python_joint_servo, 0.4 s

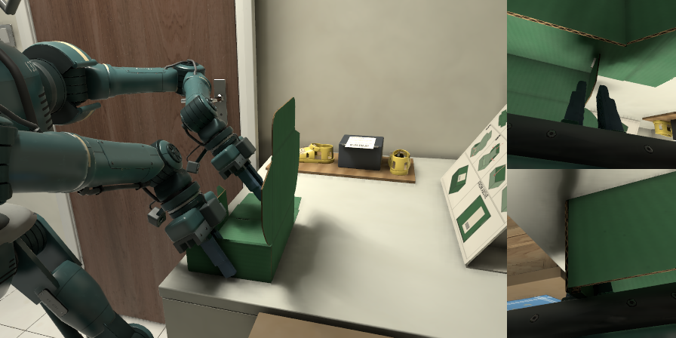R joints 91 15 -109 101 -127 74 -80, 497 -12 19, 53 -3 -84, 5 100 0, 6. L joints 85 52 -97 120 -135 70 -103, 511 192 71, 62 -1 -78, 1 100 0, 16. Torso joints 345. Base. Camera 670 -523 382, -23 92 -33, 97 23 -3
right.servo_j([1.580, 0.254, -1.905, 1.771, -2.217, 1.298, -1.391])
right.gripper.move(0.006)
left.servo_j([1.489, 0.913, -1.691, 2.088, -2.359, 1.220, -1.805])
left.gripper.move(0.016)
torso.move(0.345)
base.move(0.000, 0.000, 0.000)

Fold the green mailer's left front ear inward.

right.servo_j([1.566, 0.251, -1.915, 1.762, -2.232, 1.277, -1.389])
right.gripper.move(0.005)
left.servo_j([1.571, 1.055, -1.605, 2.135, -1.846, 1.272, -2.037])
